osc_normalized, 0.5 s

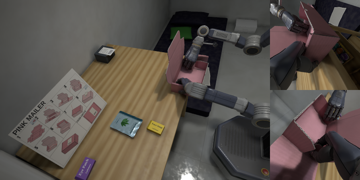R 560 -144 800, 24 2 -97, 4 100 3, 0, tips 20 43 122, 21 55 127, 5 52 124, -12 48 120, -27 47 109. L 568 90 808, 55 -4 -83, 3 100 -2, 3, tips 15 -45 122, 21 -62 123, 4 -63 124, -13 -64 121, -29 -64 109. Base. Camera 474 750 1613, 34 -56 -76, -91 -38 -14

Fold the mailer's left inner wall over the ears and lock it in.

[-0.003, 0.000, 0.003, 0.000, 0.000, 0.000, 1.00, 0.000, 0.000, 0.000, 0.000, 0.000, 0.000, 0.000, 0.000, 0.000, 0.000, 0.000, 0.000, 0.000, 0.000, 0.000, -0.002, -0.001, -0.058, 0.064, -0.166, 0.044, 1.00, -0.002, -0.006, 0.001, 0.000, 0.000, 0.000, 0.000, 0.000, 0.000, 0.000, 0.000, 0.000, 0.001, -0.010, 0.004, 0.000, 0.000, 0.000]
